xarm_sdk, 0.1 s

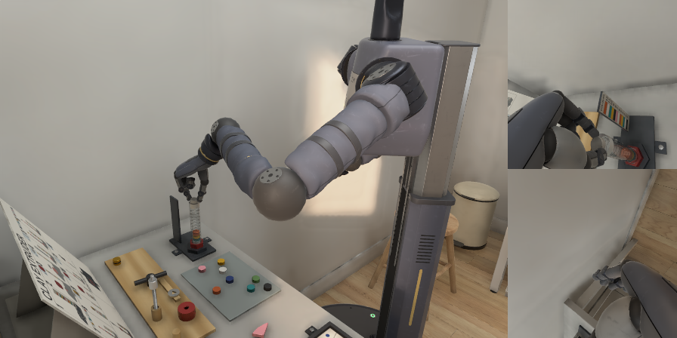R 272 -201 95, 94 32 11, 20 -25 -95, 96, tips 15 -12 123, 21 106 124, 4 106 125, -13 107 122, -28 104 102. L 532 116 175, 0 0 -100, -99 16 0, 7, tips 15 -30 125, 16 -59 126, 6 -44 65, -10 -41 58, -22 -41 52. Base. Camera 279 1027 638, 9 -92 -38, -100 -10 0
right.set_servo_cartesian([272.2, -201.3, 95.5, -83.1, -17.2, -73.5])
right.set_gripper_position(850)
right.move_thumb(15.0, -12.0, 123.1)
right.move_index(21.1, 105.7, 124.2)
right.move_middle(4.0, 106.3, 125.3)
right.move_ring(-12.5, 106.7, 121.6)
right.move_little(-28.1, 104.4, 102.2)
left.set_servo_cartesian([532.0, 115.7, 175.3, -179.9, -0.2, -99.5])
left.set_gripper_position(64)
left.move_thumb(15.0, -29.6, 124.9)
left.move_index(15.5, -59.4, 125.9)
left.move_middle(6.4, -44.4, 64.7)
left.move_ring(-9.9, -41.4, 57.6)
left.move_little(-21.9, -41.3, 52.2)
base.move(0.0, 0.0, 0.0)

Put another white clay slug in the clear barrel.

right.set_servo_cartesian([272.1, -201.3, 95.5, -83.1, -17.2, -73.5])
right.move_thumb(14.9, -12.0, 123.1)
left.set_servo_cartesian([532.2, 116.1, 170.5, -179.7, -0.3, -99.4])
left.set_gripper_position(0)
left.move_thumb(15.9, -40.0, 121.8)
left.move_index(16.5, -50.6, 123.0)
left.move_middle(6.3, -44.2, 65.2)
left.move_ring(-9.9, -41.5, 57.5)
left.move_little(-21.5, -41.3, 52.1)
base.move(-0.3, 0.0, 0.0)
